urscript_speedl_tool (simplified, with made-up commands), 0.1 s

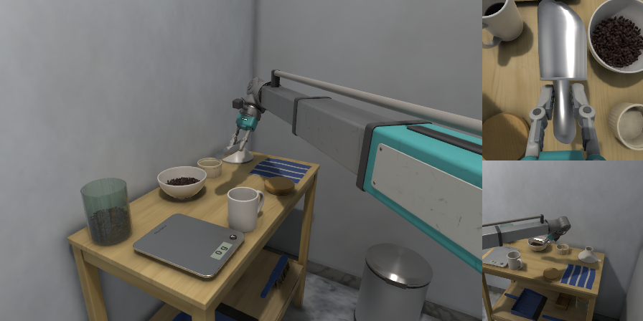R -10 300 882, -37 79 -49, -87 -10 49, 17. Camera 458, 0 37 93, 100 -1 0

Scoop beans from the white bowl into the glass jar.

speedl(in_tool([0.038, 0.076, 0.047, -0.14, -0.06, -0.11]), a=5)
rq_move(254)
